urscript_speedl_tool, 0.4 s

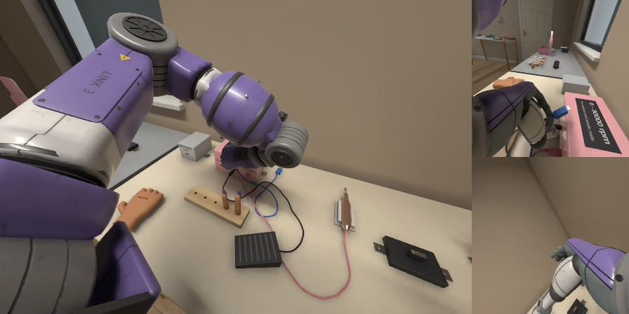R 334 -5 34, -17 43 89, 98 0 19, 96, tips 15 -12 123, 21 106 124, 4 106 125, -13 107 122. L 2 302 397, 4 79 62, 100 0 -6, 0, tips 17 -38 106, 19 -51 108, 6 -45 62, -10 -43 56. Base. Head 43 36. Camera 405, 0 58 81, 100 0 0

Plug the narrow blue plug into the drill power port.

speedl(in_tool([0.000, 0.000, 0.000, 0.00, 0.00, 0.00]), a=5) # right
rq_move(0) # right
set_thumb([0.000, 0.000, 0.000]) # right
set_index([0.000, 0.000, 0.000]) # right
set_middle([0.000, 0.000, 0.000]) # right
set_ring([0.000, 0.000, 0.000]) # right
speedl(in_tool([-0.071, -0.171, 0.083, -0.35, -0.52, 0.46]), a=5) # left
rq_move(255) # left
set_thumb([0.001, -0.008, -0.007]) # left
set_index([0.001, 0.006, -0.006]) # left
set_middle([0.000, 0.000, 0.000]) # left
set_ring([0.000, 0.000, 0.000]) # left
set_base([0.000, 0.000, 0.000])
set_head([0.00, 0.00])
